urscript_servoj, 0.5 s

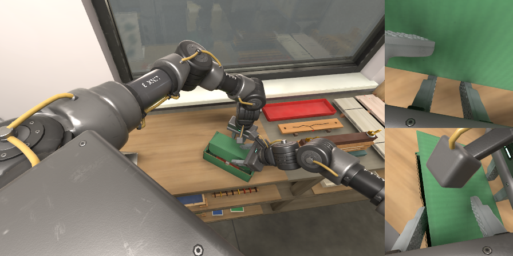R joints 68 7 -97 81 -37 -8 53, 510 120 115, 8 64 -76, 98 9 17, 63. L joints 81 13 -117 67 -58 -2 -27, 603 167 73, 10 1 -100, -10 100 0, 34. Torso joints 854. Base. Head 38 52. Camera 109 46 743, 49 38 -78, 61 -79 0
servoj([1.1805, 0.1299, -1.6905, 1.4052, -0.6395, -0.1471, 0.9269]) # right
rq_move(108) # right
servoj([1.4222, 0.2199, -2.0364, 1.1748, -1.0135, -0.0382, -0.4716]) # left
rq_move(177) # left
set_torso([0.854])
set_base([0.000, 0.000, 0.0000])
set_head([0.6613, 0.9015])

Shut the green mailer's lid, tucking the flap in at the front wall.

servoj([1.1676, 0.1295, -1.6972, 1.4046, -0.6363, -0.1495, 0.9182]) # right
rq_move(111) # right
servoj([1.4212, 0.2181, -2.0377, 1.1731, -1.0151, -0.0336, -0.4753]) # left
set_base([0.000, 0.000, -0.0003])
